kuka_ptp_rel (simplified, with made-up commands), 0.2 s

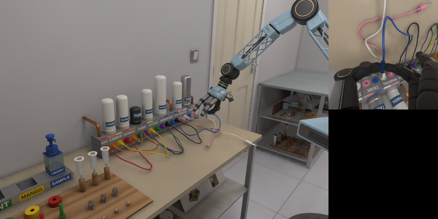R joints -19 36 22 107 21 24 -99, 580 502 904, 2 46 -89, -44 80 40, 7, tips 0 -18 156, 30 95 176, 0 13 159, -30 94 176. Torso joints 450. Base. Camera -698 1157 1415, 91 -27 -33, -29 -96 0

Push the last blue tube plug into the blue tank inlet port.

PTP_REL {A1 5.88, A2 5.05, A3 4.25, A4 -4.01, A5 8.17, A6 3.34, A7 -12.18}
GRIP(0.0)
